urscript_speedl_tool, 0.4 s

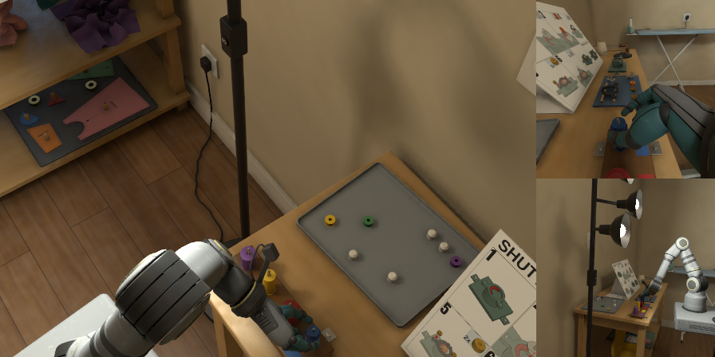R 73 1137 464, 69 70 19, 26 0 -97, 19, tips 13 17 104, 13 61 106, 6 36 60. Base. Camera 1214, 0 83 56, 100 0 0

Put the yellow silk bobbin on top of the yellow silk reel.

speedl(in_tool([0.061, -0.060, -0.021, 0.17, 0.02, -0.17]), a=5)
rq_move(195)
set_thumb([0.000, 0.000, 0.000])
set_index([0.000, 0.000, 0.000])
set_middle([0.000, 0.002, 0.003])
set_base([0.000, 0.000, 0.000])
